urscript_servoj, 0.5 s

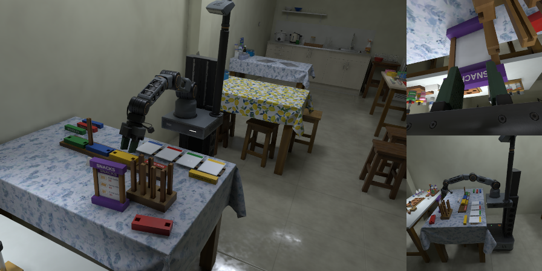R joints -9 60 43 -7 56 -163, 746 91 242, 37 -4 -93, 9 100 -1, 34. Torso joints 553. Base. Camera 1620 806 839, -83 -36 -42, -43 90 8
servoj([-0.1590, 1.0411, 0.7502, -0.1227, 0.9850, -2.8458])
rq_move(162)
set_torso([0.553])
set_base([0.000, 0.000, 0.0000])

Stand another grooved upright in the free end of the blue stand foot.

servoj([-0.1913, 1.2007, 0.4850, -0.0709, 1.0818, -2.9626])
set_base([0.000, 0.000, -0.0002])
